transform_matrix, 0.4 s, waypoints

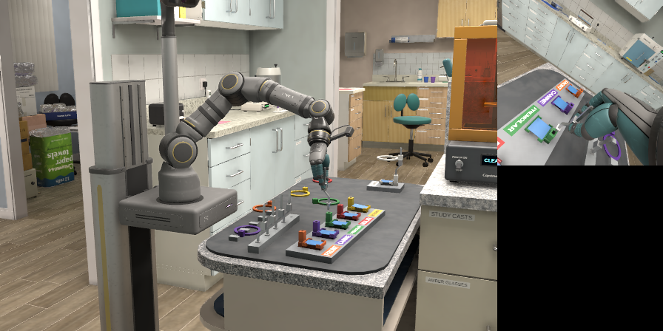R 550 -53 139, 21 -1 -98, -8 -100 0, 2, tips 12 29 105, 13 50 106, 6 38 53. Base. Camera 973 -1457 481, -41 89 -19, 91 42 -1
matrix: 0.975 -0.079 0.209 0.550 -0.078 -0.997 -0.015 -0.053 0.209 -0.002 -0.978 0.139; gripper: 0.002; thumb: 0.012 0.029 0.105; index: 0.013 0.050 0.106; middle: 0.006 0.038 0.053
base: 0.000 0.000 0.000

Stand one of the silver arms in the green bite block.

matrix: 0.970 -0.105 0.220 0.551 -0.103 -0.994 -0.022 -0.051 0.221 -0.001 -0.975 0.137; gripper: 0.000; thumb: 0.014 0.040 0.101; index: 0.015 0.038 0.102; middle: 0.005 0.037 0.053
